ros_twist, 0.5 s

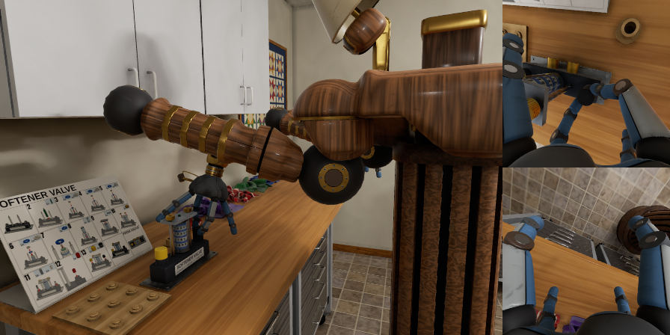R 248 -723 1132, 0 0 -100, 24 97 0, 195, tips 0 -110 179, 109 0 179, 0 109 179, -109 0 179. L 582 51 1048, 17 30 -94, 87 -49 0, 27, tips 0 24 178, 136 0 166, 0 -23 178, -136 0 166. Base. Camera -104 876 1411, 50 -85 -15, -87 -50 -3

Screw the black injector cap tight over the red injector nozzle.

right_twist: {linear: {x: 0.000, y: 0.000, z: 0.000}, angular: {x: 0.00, y: 0.00, z: 0.00}}
right_gripper: {position: 0.195}
right_thumb: {thumb_x: 0.000, thumb_y: 0.000, thumb_z: 0.000}
right_index: {index_x: 0.000, index_y: 0.000, index_z: 0.000}
right_middle: {middle_x: 0.000, middle_y: 0.000, middle_z: 0.000}
right_ring: {ring_x: 0.000, ring_y: 0.000, ring_z: 0.000}
left_twist: {linear: {x: 0.000, y: 0.002, z: 0.000}, angular: {x: 0.00, y: -0.01, z: -0.61}}
left_gripper: {position: 0.011}
left_thumb: {thumb_x: 0.000, thumb_y: 0.000, thumb_z: 0.000}
left_index: {index_x: -0.026, index_y: 0.000, index_z: 0.015}
left_middle: {middle_x: 0.003, middle_y: -0.001, middle_z: 0.000}
left_ring: {ring_x: 0.026, ring_y: 0.000, ring_z: 0.015}
cmd_vel: {linear: {x: 0.000, y: 0.000}, angular: {z: 0.000}}
